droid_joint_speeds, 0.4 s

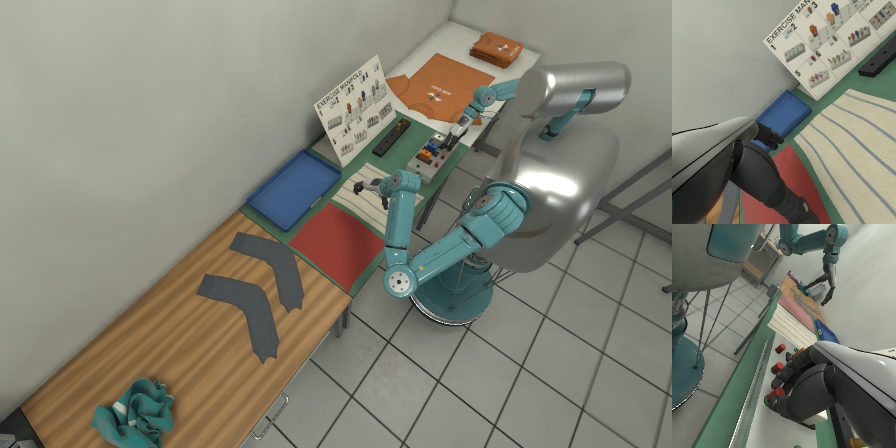R joints 29 78 -43 130 91 -46 -38, 339 -225 75, 2 7 -100, 26 96 8, 8, tips 15 34 124, 24 56 125, 6 58 125. L joints 35 55 -25 140 42 -96 52, 425 259 158, 0 0 -100, -100 0 0, 96, tips 15 12 123, 21 -106 124, 4 -106 125. Torso joints 286. Base. Camera 141 807 1064, 31 -37 -87, -78 -62 -1

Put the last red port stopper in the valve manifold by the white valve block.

[-0.02, -0.03, -0.02, -0.02, -0.04, 0.02, -0.01, 0.90, 0.000, -0.017, 0.003, 0.000, 0.007, 0.002, 0.000, 0.010, 0.003, 0.00, 0.00, 0.00, 0.00, 0.00, 0.00, 0.00, 0.00, 0.000, 0.000, 0.000, 0.000, 0.000, 0.000, 0.000, 0.000, 0.000, 0.000, 0.000, 0.000, 0.000]
